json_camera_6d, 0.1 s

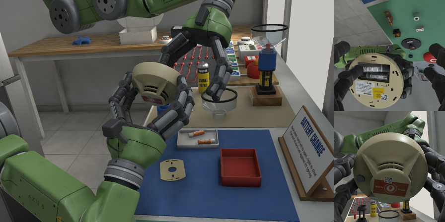R -18 -44 523, 29 -86 41, 90 10 -41, 84, tips 20 -48 147, 18 51 146, -18 52 147, -18 -50 147. L 37 -53 563, -37 93 -7, 83 29 -47, 102, tips 18 59 147, 18 -59 146, -18 -45 148, -18 59 146. Base. Camera 465, -9 -90 -43
{"right": {"position": [-0.018, -0.044, 0.523], "rotation": [-0.315, -0.492, -0.812, 0.905, 0.103, -0.414], "gripper": 0.084, "thumb": [0.020, -0.048, 0.147], "index": [0.018, 0.051, 0.146], "middle": [-0.018, 0.052, 0.147], "ring": [-0.018, -0.050, 0.147]}, "left": {"position": [0.037, -0.053, 0.563], "rotation": [0.418, 0.236, 0.877, 0.830, 0.293, -0.474], "gripper": 0.102, "thumb": [0.018, 0.059, 0.147], "index": [0.018, -0.059, 0.146], "middle": [-0.018, -0.045, 0.148], "ring": [-0.018, 0.059, 0.146]}, "base": [0.000, 0.000, 0.000]}

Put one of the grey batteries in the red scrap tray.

{"right": {"position": [-0.019, -0.045, 0.524], "rotation": [-0.309, -0.487, -0.817, 0.909, 0.101, -0.404], "gripper": 0.069, "thumb": [0.019, -0.016, 0.142], "index": [0.017, -0.004, 0.131], "middle": [-0.019, -0.004, 0.132], "ring": [-0.019, 0.002, 0.133]}, "left": {"position": [0.039, -0.060, 0.567], "rotation": [0.338, 0.210, 0.917, 0.867, 0.310, -0.390], "gripper": 0.085, "thumb": [0.018, 0.049, 0.147], "index": [0.018, -0.048, 0.146], "middle": [-0.018, -0.048, 0.147], "ring": [-0.018, 0.048, 0.146]}, "base": [0.000, 0.000, 0.000]}
